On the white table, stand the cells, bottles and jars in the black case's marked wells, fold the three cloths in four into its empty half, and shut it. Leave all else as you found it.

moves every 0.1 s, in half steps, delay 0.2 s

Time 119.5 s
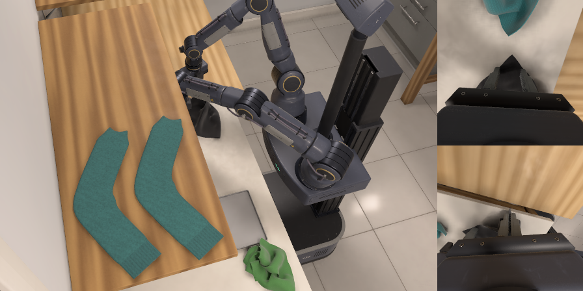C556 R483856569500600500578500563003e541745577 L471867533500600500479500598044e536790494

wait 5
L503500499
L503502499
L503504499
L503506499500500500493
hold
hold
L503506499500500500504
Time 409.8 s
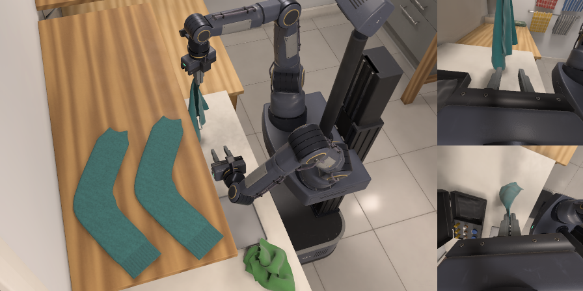C556 R490785513501600500576499565002e558736551 L509833476467526591594500535036e570751426

L502500501500498500500
hold
L502498501
hold
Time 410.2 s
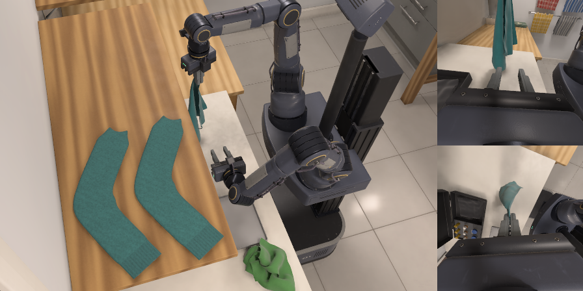C556 R490785513501600500576499565002e558736551 L509833476466526590593500535036e570751426

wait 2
R504500501 L500500506
R506498502 L498502512502502501500
R508498503 L498504518
R509498503 L497504522501500503497
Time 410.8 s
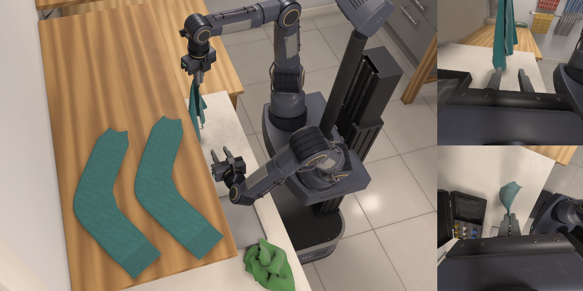C556 R491785513501600500576499565002e559736551 L509833477466526590594500535036e569751426

R509498505 L496504526501500503500
R511498506 L495504528504502501500
R511498504 L493506527
R511498504 L495506528502500501500
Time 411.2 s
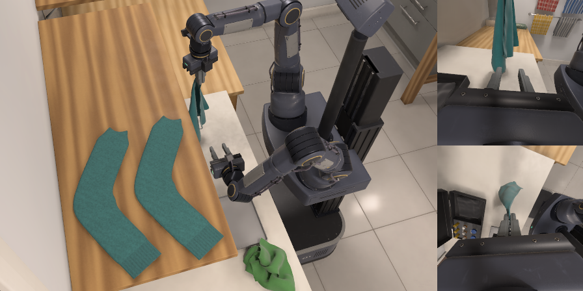C556 R492785513500600500576500565002e560736553 L508834482466524591594500534035e566753427

R511498504 L496506526502500501500
R511498504 L496506526504500501500
R511498504 L493506527503502503500
R511498504 L494506530503502503496
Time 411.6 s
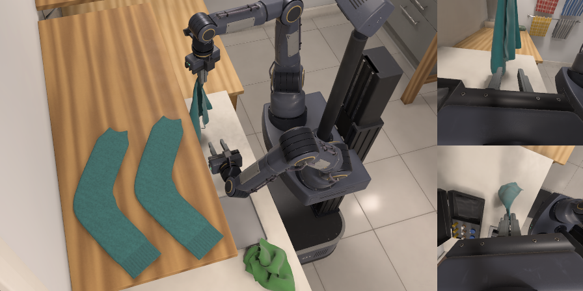C556 R494785514500600500576500565002e561736555 L506836488467522592594500534033e562755428

R509498503 L495504528
R509498503 L495504528502500501500
R511498504 L496504526502500501500
R511498504 L496506524504500501500
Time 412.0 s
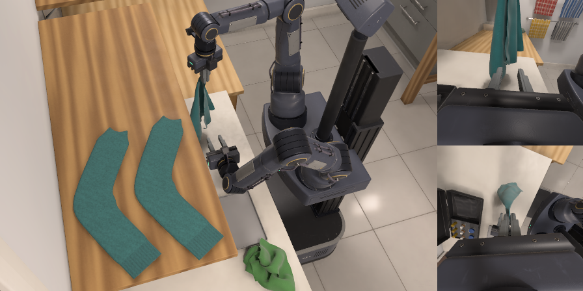C556 R496785515500600500576500565002e562735556 L504837494468519593594500533033e559757429

L498504518
R506498502 L498502512
L500500506500502500500
hold
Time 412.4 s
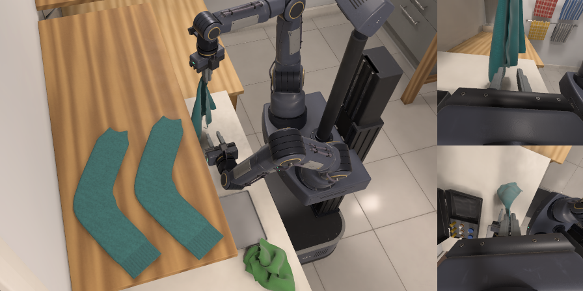C556 R497785515501600500576500565002e562735558 L503838498468517593594500533029e556759430

hold
L502500501
hold
hold
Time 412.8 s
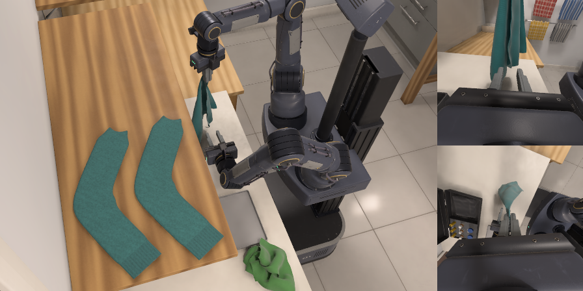C556 R498784515501600500576499565002e562735558 L503838499468517593595500532029e555759430

hold
hold
hold
hold
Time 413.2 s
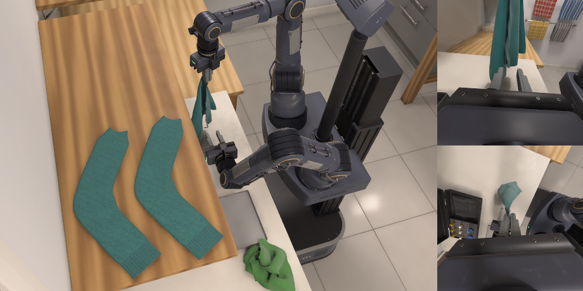C556 R498784515501600500576499565002e562735558 L503839499468517593595500532029e555759430

hold
hold
hold
hold
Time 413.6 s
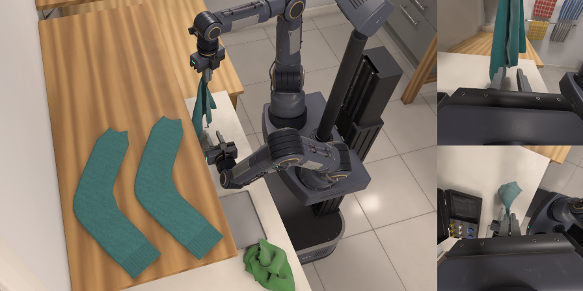C556 R498784515501600500576499565002e562735558 L503839499468517593595500532029e555759430

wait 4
L498498506502500501497
L495496509502500501496
L491494514502502501500
L489494520502504501500e487504515
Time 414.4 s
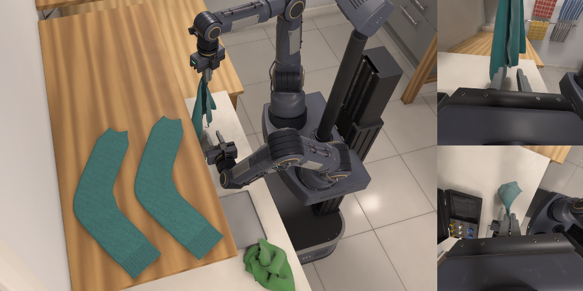C556 R498784515501600500576499565002e562735558 L503839499468517593595500532029e555759431

L489494521504504501496e484506516
L489496521504502501500
L490496522
L494498523
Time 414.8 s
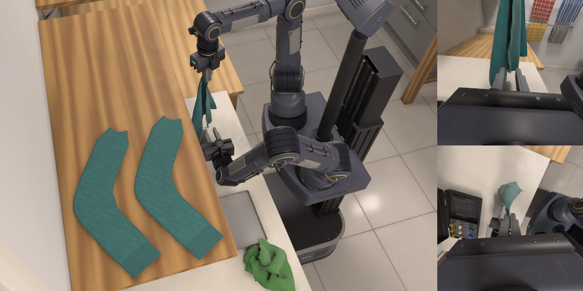C556 R498785515501600500576500565002e562735558 L500837503471515594595500530023e552761433

L494498523
L494500523
L496500520
L497498514
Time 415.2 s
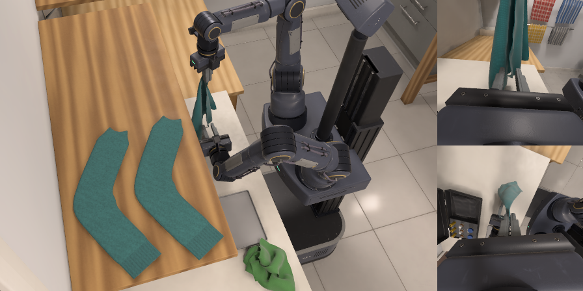C556 R498784515501600500576499565002e562735558 L498837508471514595596500530023e550761436

L500498506
hold
hold
L504502501499502502493
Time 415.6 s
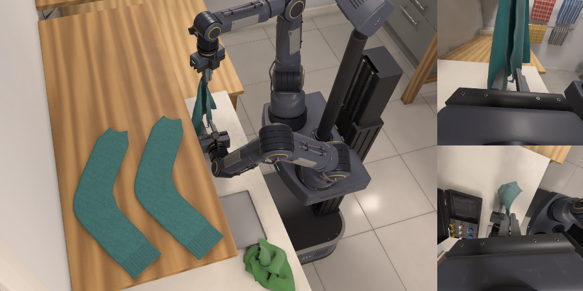C556 R498784515501600500576500565002e562735558 L497837511471514595596500530023e550762436

L506502502499502502490
L506504502500500500500
L506506500
L506508500
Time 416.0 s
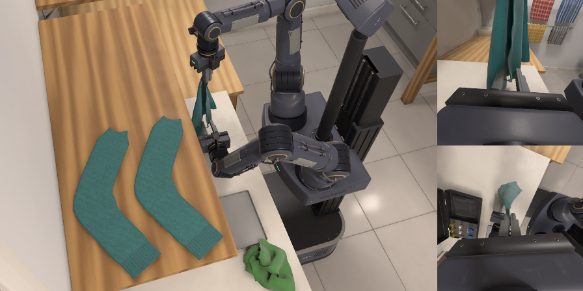C556 R498784515501600500576499565002e562735558 L498838511471514595596500529023e549762436

L504506499
L502506501
L502506501
hold
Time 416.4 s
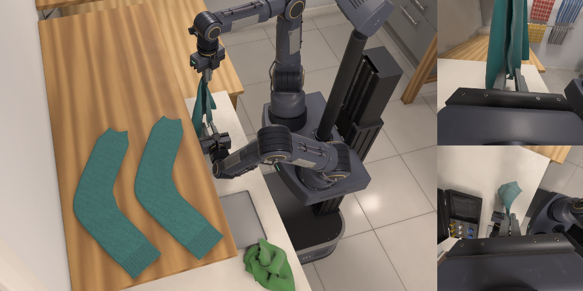C556 R498784515501600500576499565002e562735558 L498840511471514595596500529013e548763436

L503500499
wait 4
L502498501500500500494
L502498501500500500494
L502500501500500500494
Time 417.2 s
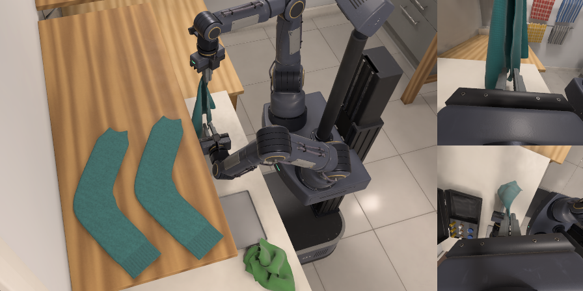C556 R498784515501600500576499565002e562735558 L498840511471514595596500529013e548763436

hold
L502498501500500500495
L502498501
hold
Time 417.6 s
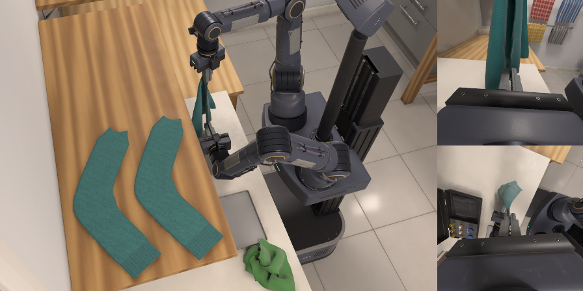C556 R498785515501600500576499565002e562735558 L498840511471514595596500529004e548764436

hold
hold
hold
hold
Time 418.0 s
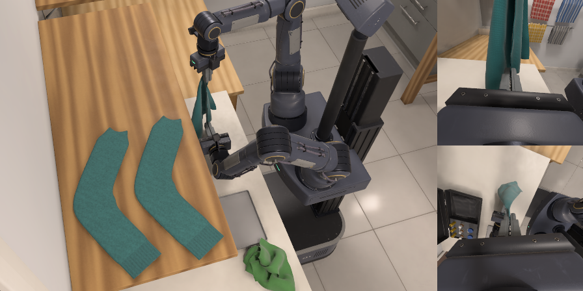C556 R498784515501600500576499565002e562735558 L498840511471514595596500529002e548764436

hold
hold
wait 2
R503498505498502499500 L506494494496500499500
R504498508495504496500 L511488487490500499500
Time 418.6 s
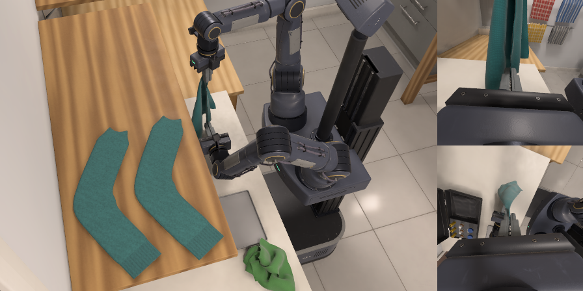C556 R498784515501600500576499565002e562735558 L498840511471514595596500529002e548764436

R506498513491506495500 L515482480482500496500
R507498517488506492500 L519478475477498492500
R506498521487508489500 L523474468473498491500
R504498525485510489500 L525470462470500490500
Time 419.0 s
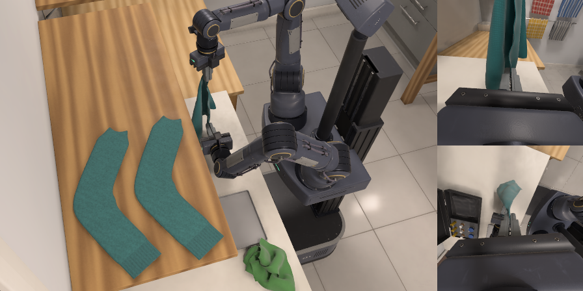C556 R498784517503600495578500563002e562735561 L500838507471523593596500529002e556756437

R507498523483510488500 L528468461466500489500
R508500522483510488500 L527466463465500490500
R508502520483510488500 L527464465465500490500
R508504520482510490500 L527462465466500489500
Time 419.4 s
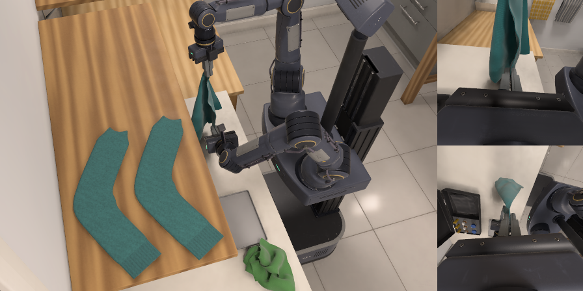C556 R499784522512598483582500557002e562736567 L506832499473546584595500530002e574744439

R508504520482510490500 L526462467468500489500
R509504518482510490500 L525462468468500489500
R508506513482510490500 L525458468466500489500
R511510512482510490500 L525454470466500489500
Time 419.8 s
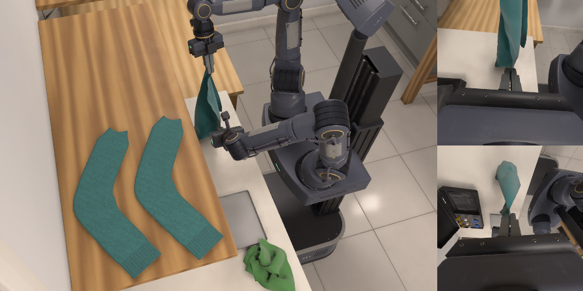C556 R500785526518593469586500551002e563737573 L511824492477567570595500530002e589738442

R511512510482510490500 L524454472468500489500
R512512508482512492500 L523454474468498489500
R511512506482512492500 L523452476466498489500
R513512506482510492500 L524450479466500489500
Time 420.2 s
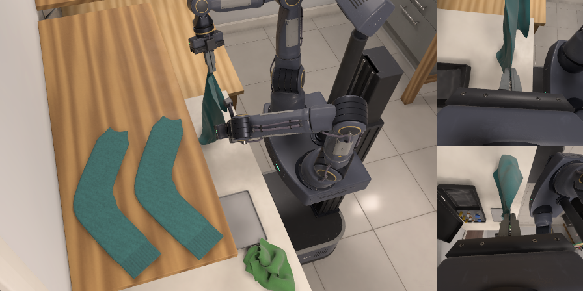C556 R502788529522587456590500544002e564738578 L516814485483584551595500531002e599736442

R512516502482510492500 L522450480467500487500
R515516501481510494500 L521450482467500487500e501496523
R513514500483510494500 L520454486470500490500
R510510501487508496500 L518460489475500492500
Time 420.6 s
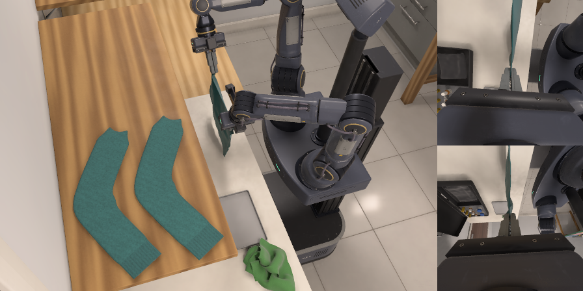C556 R504791529523578442593500537002e567740583 L520803480490595529595500532002e601736445

R509508499491506497500 L514468490481500494500
R507506498492504497500 L511478493487500496500
L508490496492500497500
L504496499
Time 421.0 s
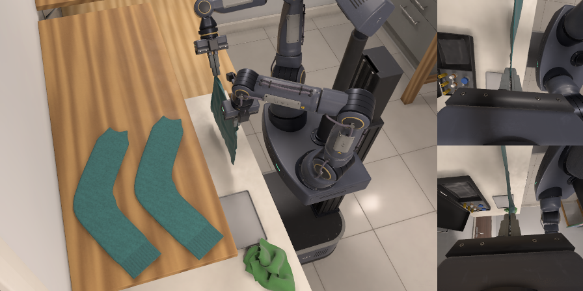C556 R506794529522572434595500532002e568741587 L523795478495599512595501532002e601735448

hold
hold
hold
R503498503
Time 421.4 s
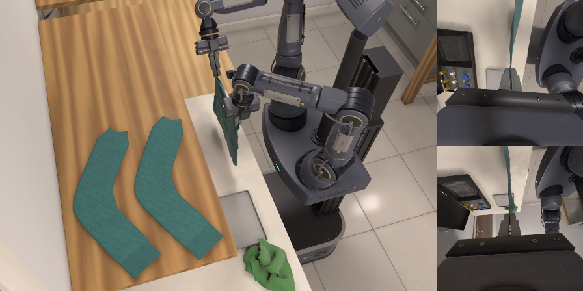C556 R506794529522571433595500532002e568741587 L524795478496599510595501532002e601735448

L503500497
R501500504 L504500495
L504498493
R503498499 L503498499
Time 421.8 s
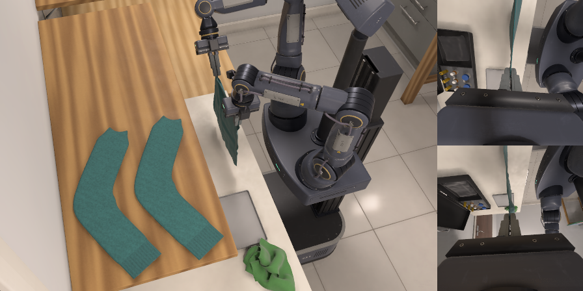C556 R506794530522571433595500532002e568741587 L524795478496599510595501532002e601735448

hold
hold
hold
hold
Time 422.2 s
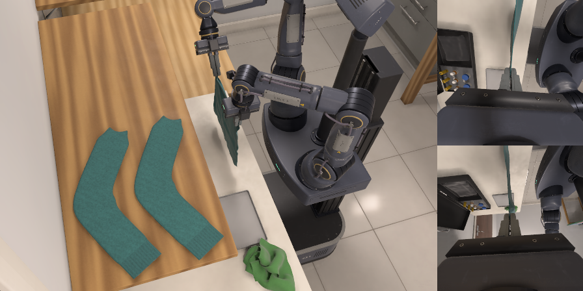C556 R506794530522571433595500532002e568741587 L524795477496599510595501532002e601735448

hold
hold
hold
hold
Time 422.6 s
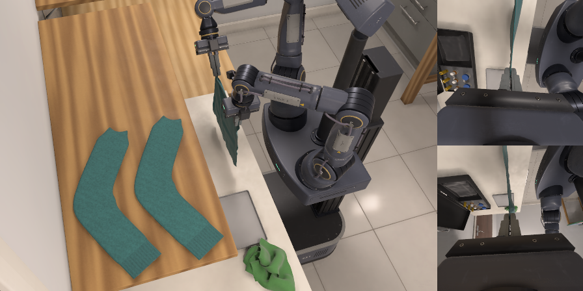C556 R506794530522571433595500532002e568741587 L524795477496599510595501532002e601735448

hold
hold
hold
R509504503 L510504501
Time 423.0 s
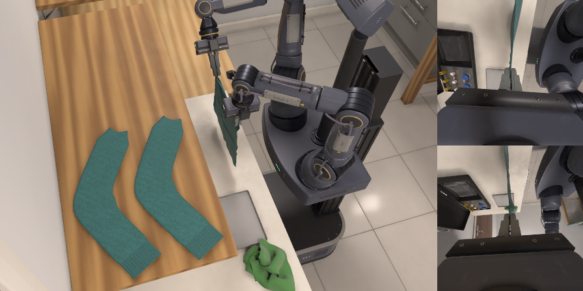C556 R506794530522571433595500532002e568741587 L524795477496599510595501532002e601735448

R517510506 L518510504
R527516509 L528516510
R534524511 L534522511501500498500
R536532512 L534532511
R531540508500498500500 L531540508
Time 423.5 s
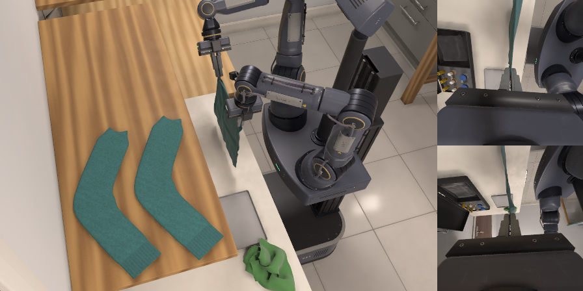C556 R510797531522571433595500532002e572744593 L528798479496599510595501532002e604735446

R513544504 L514544503
R492546497 L493544496
R472544490 L474544489
R461538485 L461540485
